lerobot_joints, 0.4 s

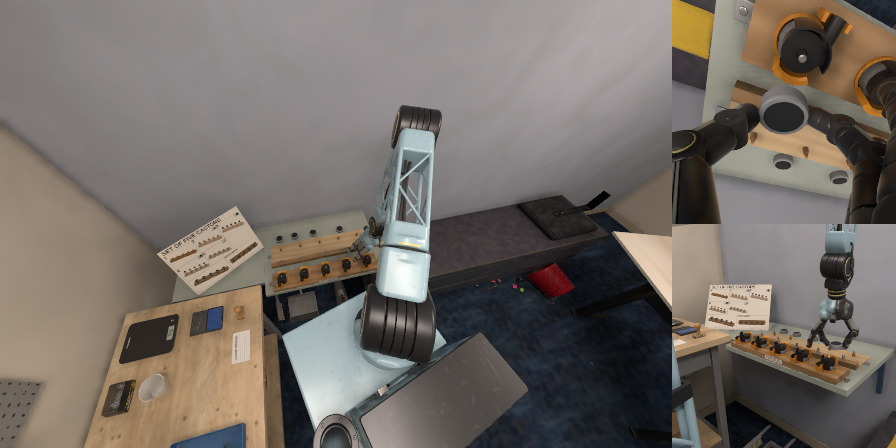R joints 40 66 3 117 -25 -13 -110, 512 -287 979, 21 2 -98, -10 99 0, 44, tips 0 -35 176, 30 95 177, 0 32 178, -30 101 175. Torso joints 905. Base. Camera 6 169 2049, 54 -28 -79, -47 -89 0
{"j1.pos": 39.7, "j2.pos": 65.7, "j3.pos": 3.2, "j4.pos": 117.5, "j5.pos": -24.9, "j6.pos": -13.0, "j7.pos": -109.6, "grip.pos": 29, "thumb_x.pos": 0.0, "thumb_y.pos": -35.0, "thumb_z.pos": 175.8, "index_x.pos": 30.3, "index_y.pos": 94.6, "index_z.pos": 176.5, "middle_x.pos": 0.0, "middle_y.pos": 32.4, "middle_z.pos": 178.1, "ring_x.pos": -30.3, "ring_y.pos": 101.0, "ring_z.pos": 174.6, "t1.pos": 905.3, "forward.pos": 0.0, "left.pos": 0.0, "turn_left.pos": 0.0}

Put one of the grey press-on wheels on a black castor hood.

{"j1.pos": 40.0, "j2.pos": 65.8, "j3.pos": 2.9, "j4.pos": 118.5, "j5.pos": -24.9, "j6.pos": -13.5, "j7.pos": -110.1, "grip.pos": 19, "thumb_x.pos": 0.0, "thumb_y.pos": -26.0, "thumb_z.pos": 173.8, "index_x.pos": 30.3, "index_y.pos": 94.5, "index_z.pos": 176.6, "middle_x.pos": 0.0, "middle_y.pos": 17.2, "middle_z.pos": 174.0, "ring_x.pos": -30.3, "ring_y.pos": 107.4, "ring_z.pos": 170.0, "t1.pos": 904.7, "forward.pos": 0.0, "left.pos": 0.0, "turn_left.pos": 0.0}
